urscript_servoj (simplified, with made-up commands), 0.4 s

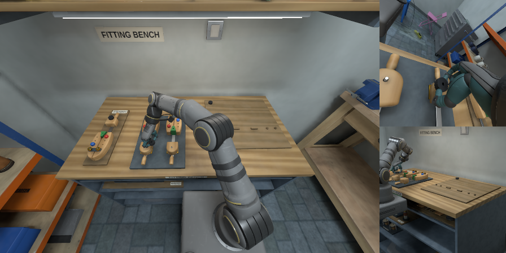R joints -24 44 19 68 23 82 -111, 373 346 82, -1 0 -100, -83 56 0, 14, tips 13 20 91, 14 56 92, 5 37 54. Torso joints 475. Base. Head 0 49. Camera 17 160 624, 65 0 -76, 0 -100 0
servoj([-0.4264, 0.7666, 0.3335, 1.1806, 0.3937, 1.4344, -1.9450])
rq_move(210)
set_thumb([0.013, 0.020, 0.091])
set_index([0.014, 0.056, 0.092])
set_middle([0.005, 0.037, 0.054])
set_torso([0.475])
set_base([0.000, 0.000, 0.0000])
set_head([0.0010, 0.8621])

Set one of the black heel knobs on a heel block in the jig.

servoj([-0.5562, 0.9604, 0.3567, 0.8794, 0.3141, 1.5711, -1.9638])
rq_move(255)
set_thumb([0.014, 0.025, 0.089])
set_index([0.015, 0.050, 0.089])
set_base([0.000, 0.000, 0.0001])
